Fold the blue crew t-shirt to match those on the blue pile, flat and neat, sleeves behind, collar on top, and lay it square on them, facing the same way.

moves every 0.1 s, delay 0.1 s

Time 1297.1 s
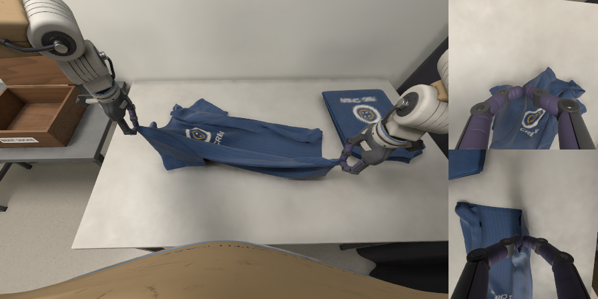C558 R581611310500599514481514403000t500492644i500505644e625522278 L431611342500599514491486599000t500509644i500493643e397520296 E500557

hold
hold
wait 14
R501491504502499500500 L500492501502500500500
R501484509504499500500 L500484503504500500500
R501480511505499500500 L499480504505500500500
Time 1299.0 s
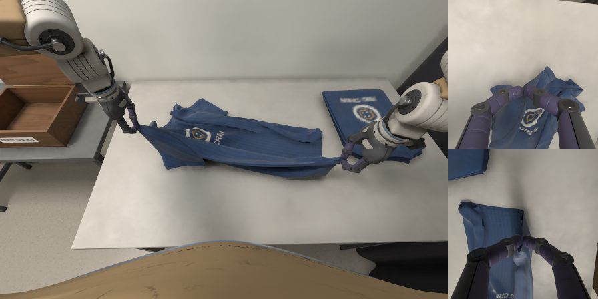C558 R581610311500599515482515403000t500492644i500505644e625522278 L431610342500599515491485599000t500509644i500493643e396519296 E500557

R501479511505499500500e499486496 L499480505505500500500
R502478513505499499500e497482496 L499478506505500500500e500487496
R502477514505498499500e497485497 L499477506505500500500
R502476514505498499500e499489497 L499476506505500500500
R502474515506499499500e499490497 L500475507506500500500
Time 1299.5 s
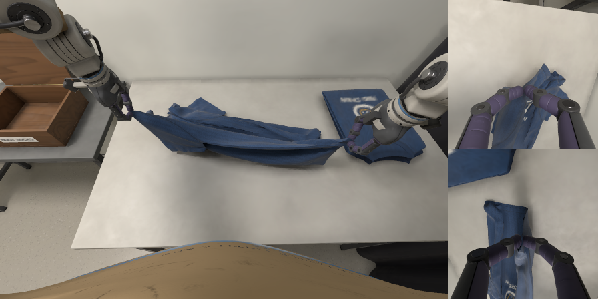C558 R583598319500597524485524404000t500492644i500505644e625514275 L431598346500597524491476597000t500509644i500493643e395513293 E500557

R502473516506499499500e498488497 L500474507506500500500
R502473516506499500500e497484495 L499472507506500500500
R502472517507498499500e498484494 L499471507506500500500
R502471517507498499500e497488496 L500472507507500500500
R502470518507498499500e498491497 L500471508507500500500
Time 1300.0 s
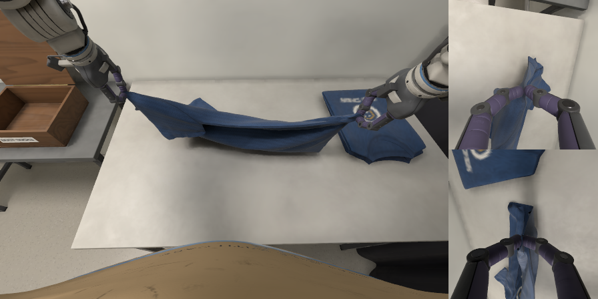C558 R584584328501594535487535407000t500492644i500505644e624507272 L431584351500594535491465593000t500509644i500493643e394506290 E500557

R503469519508499499500e498491497 L499469509507500500500
R503468519508499499500 L499468509507500501500
R502468519508498499500 L500469508508500501500
R502467520508498499500 L500468509508500500500
R503468519508498499500 L499468509508499500500
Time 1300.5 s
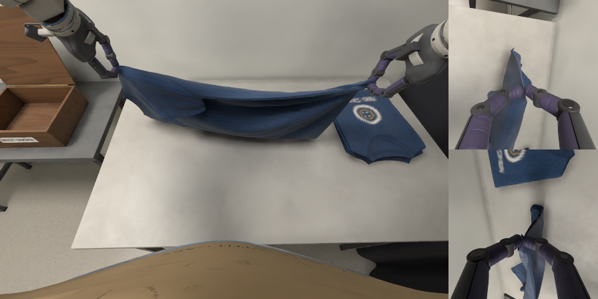C558 R586568340500588547491547412000t500492644i500505644e623503270 L431568356500588547491453588000t500509644i500493643e393500286 E500557

R503466521508498499500 L499466510508499500500
R503467520508499499500 L500466509508500500500
R502466519509499499500 L500466510508500500500
R501465518509499499500e494490498 L499466510509500501500
R500464518510499499500e493489498 L499465510509501501500
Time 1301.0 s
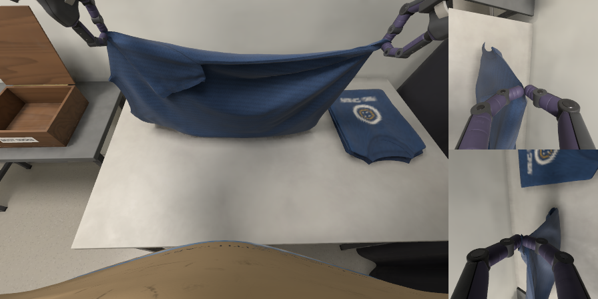C558 R587551351500581559494559420000t500492644i500505644e622499269 L431551362499581559491441580000t500509644i500493643e394495283 E500557

R500464517510499500500 L499464511509501501500
R500465516509500500500 L499465511510500501500
R500465516509500499500 L500466511510500501500
R500464517510500499500 L500465511510500500500
R500465517510499499500 L499466511509501500500e507490496
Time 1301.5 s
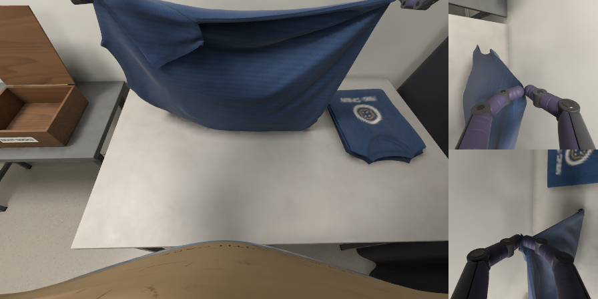C558 R588532361500570571495571430000t500492644i500505644e618493269 L431532369499570572492428569000t500509644i500493643e396490280 E500557

R500466516509499499500t500525484 L499466510509500501500
R500466516509500499500 L499466510509500501500
R500467515509500499500 L500467510509500501500
R499468515509500499500 L499468510509501501500
R499469514509499499500 L499469509509501500500
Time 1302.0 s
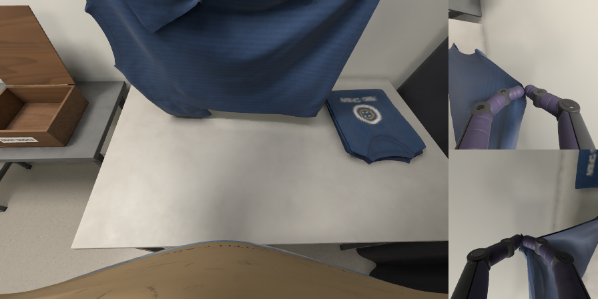C558 R588515371500558581497581442000t500492643i500505644e614490270 L431515376499558582494419558000t500509645i500494643e399485278 E500557

R500469514509499500500 L499470509508500500500t500473483
R500470514508500500500 L499470509508500501500i500534477
R500471514508500499500 L500471509508500501500
R500473512508500499500 L499473508508500500500
R500474511508500499500 L499474507507500500500
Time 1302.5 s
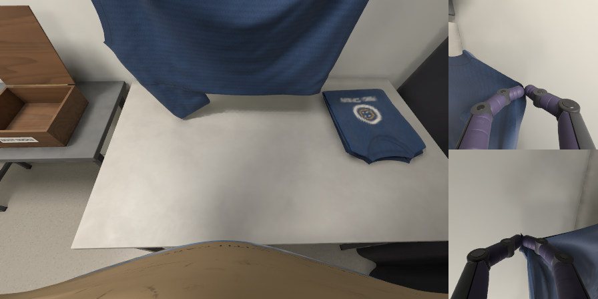C558 R588499380500546589499589454000t500492643i500505644e609487272 L431499382499546589495411546000t500509645i500494643e402483277 E500557

R499474511507500499500 L499474507507500500500
R500475511507500500500 L499476507507501501500
R500477510506499500500 L499478506506501501500
R500479510506499499500 L500478506506500500500
R499480509506500499500 L500479506506500500500
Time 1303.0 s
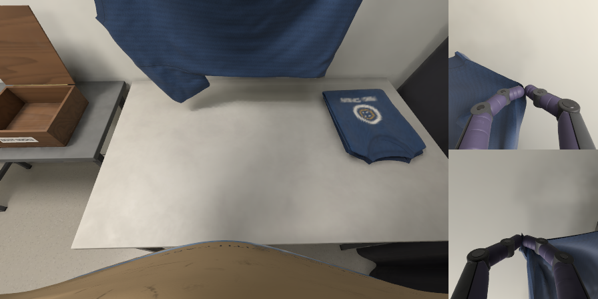C558 R588487386499536593500593464000t500492643i500505644e604485274 L431487386499536593496407536000t500509645i500494643e405481277 E500557

R500481507506500500500 L499482505505500500500
R500487503 L499489502
L499495499502500500500
hold
R499499498
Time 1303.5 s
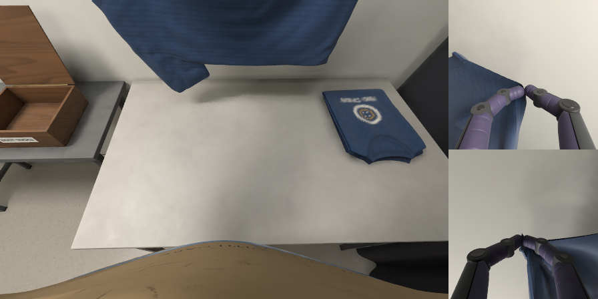C558 R588481390499531595500595469000t500493643i500505644e601484275 L431481389500531595496405531000t500510645i500494643e408481277 E500557

hold
hold
hold
L499499497
R500499497
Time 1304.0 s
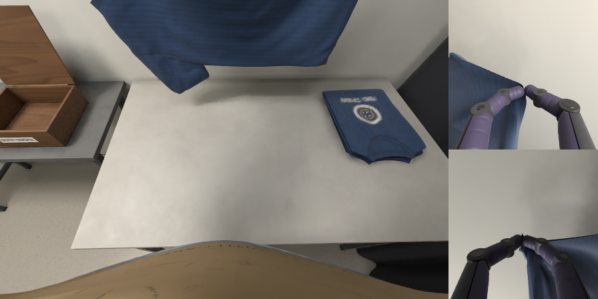C558 R588481390499531595500595469000t500493643i500505644e601485276 L431481389500530595496405530000t500510645i500494643e407481277 E500557

hold
hold
hold
hold
hold
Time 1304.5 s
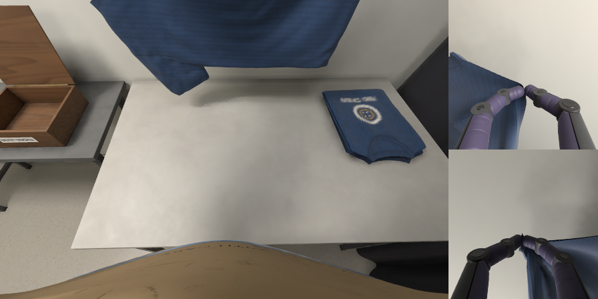C558 R588481389499531595500595469000t500493643i500505644e602485275 L430481388500530595496405530000t500510645i500494643e407481277 E500557

hold
hold
hold
E500491
E500468
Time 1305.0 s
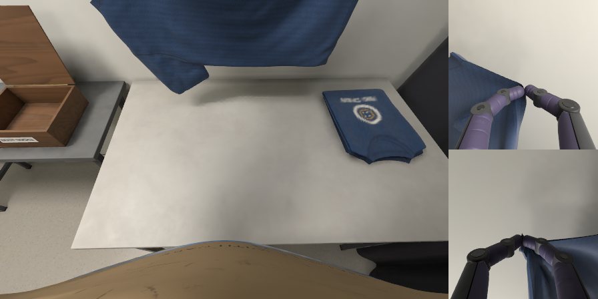C558 R588481389499531595500595469000t500493643i500505644e602485275 L431481388500530595496405530000t500510645i500494643e407481277 E500557

E500436
E500407
E500394
E500402
E500429
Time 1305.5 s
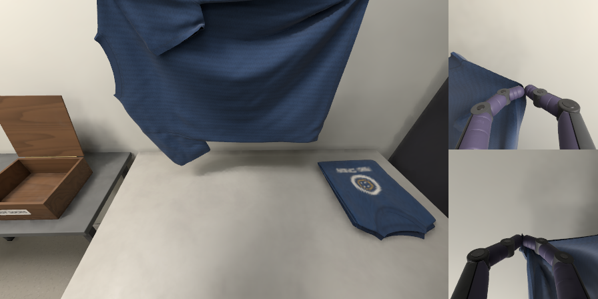C535 R589489384499531595500595469000t500493643i500505644e602493270 L431489384500530595496405530000t500510645i500494643e407489272 E500535

hold
hold
hold
hold
hold
hold
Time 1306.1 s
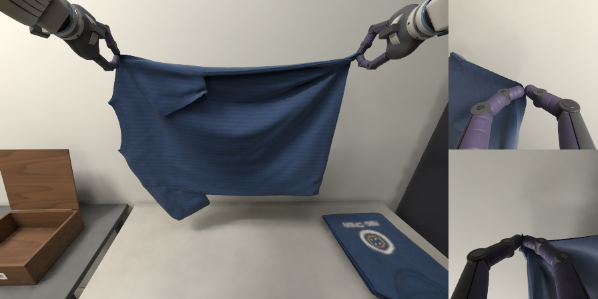C524 R589494383499531595500595469000t500493643i500505644e602498269 L431494382500530595496405530000t500510645i500494643e407494271 E500524

hold
E500511
E500536
E500569
E500594
E500601
E500586
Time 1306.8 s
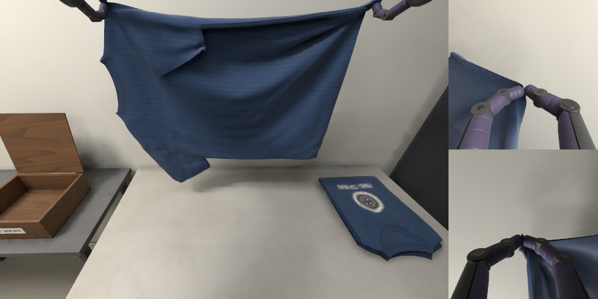C537 R589489384499531595500595469000t500493643i500505644e602492270 L431488384500530595496405530000t500510645i500494643e407488273 E500537

E500555
hold
hold
hold
hold
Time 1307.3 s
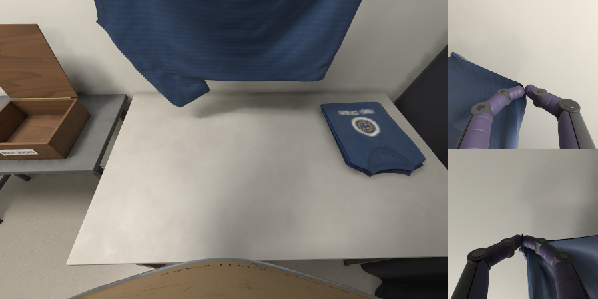C555 R588482389499531595500595469000t500493643i500505644e602486274 L431482388500530595496405530000t500510645i500494643e407482276 E500554

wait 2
R499501503501500500500 L499501503501500500500
R500503509502500500500 L499503509502500501500
R500505513503500500500 L499505513503500501500
R500505515504500500500 L499506515504500501500
R500505516505500500500 L499506516505500500500
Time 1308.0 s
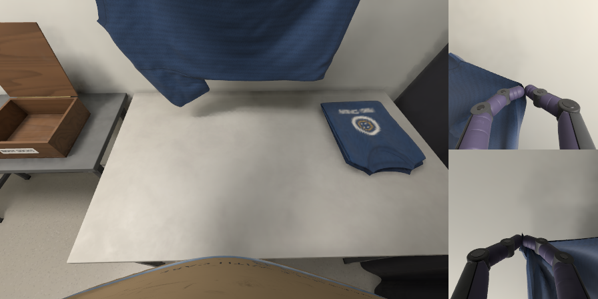C555 R589484392499529596500596471000t500493643i500505644e601487277 L430483391499529596497404529000t500510645i500494643e408483279 E500554

R500505517505500500500 L499506517505500500500
R500506517505500500500 L499506517505500501500
R501507518505500500500 L499507518505500501500
R501507519505500500500 L499507519506500501500
R501507519505500500500 L500507519506500501500
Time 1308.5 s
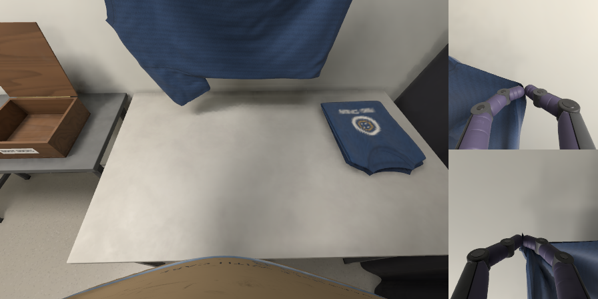C555 R589487403499521598500598479000t500492643i500505644e599493283 L430487402499521598498402521000t500510645i500494643e409489284 E500554

R500507518506500500500 L499507518505500500500
R500506517506500500500 L499506517505501500500
R500505515505500500500 L499505515505501501500
R500505514504500500500 L498506514505500501500
R500505512504500500500 L499505513
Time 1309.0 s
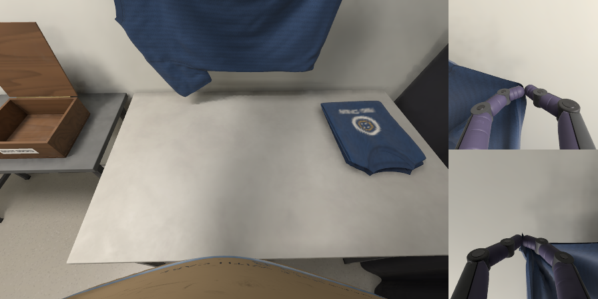C555 R589491413499513599500599487000t500492643i500505644e595499289 L430491412500513599499401513000t500510645i500494643e413495290 E500554

R500504509504501500500 L499504510503500500500
R501502504 L500502504
R500500499501500500500
hold
hold
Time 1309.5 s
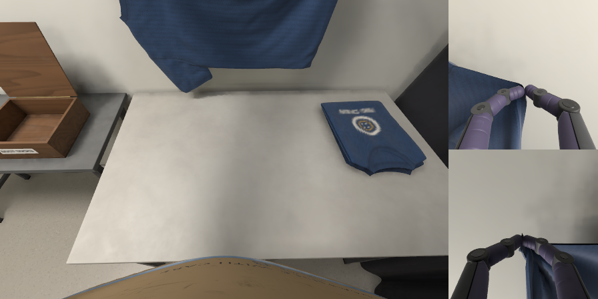C555 R590493419499509600500600491000t500492643i500505644e589503294 L430493418500509600500400509000t500510645i500494643e416500293 E500554

L499499497
hold
hold
hold
hold
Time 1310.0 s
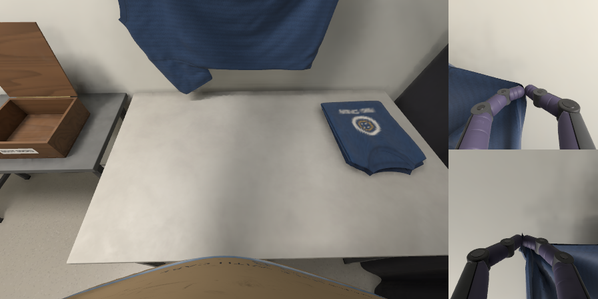C555 R590493419499509600500600491000t500492643i500505644e589503294 L430493418500509600500400509000t500510645i500494643e416500294 E500554

hold
R499505493499500500500 L499505493
R499512489498500500500 L499511491498500500500
R500514487497500500500 L500514489497500500500
R501514488497500500500 L500514489497500500500
